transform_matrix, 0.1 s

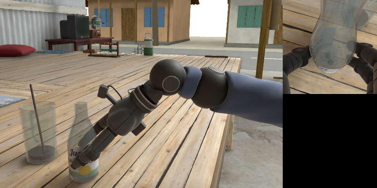R 679 164 62, 57 44 -70, 62 -78 1, 57, tips 0 -40 176, 15 39 178, -15 40 178. Camera 175 495 349, 67 -70 -24, -72 -70 0
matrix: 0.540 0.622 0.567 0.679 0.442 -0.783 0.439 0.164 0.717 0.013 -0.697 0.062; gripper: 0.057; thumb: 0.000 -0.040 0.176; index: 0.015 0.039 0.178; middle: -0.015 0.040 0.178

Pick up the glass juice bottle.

matrix: 0.540 0.622 0.567 0.678 0.441 -0.783 0.439 0.164 0.717 0.013 -0.697 0.062; gripper: 0.043; thumb: 0.000 -0.017 0.170; index: 0.015 0.021 0.174; middle: -0.015 0.021 0.174
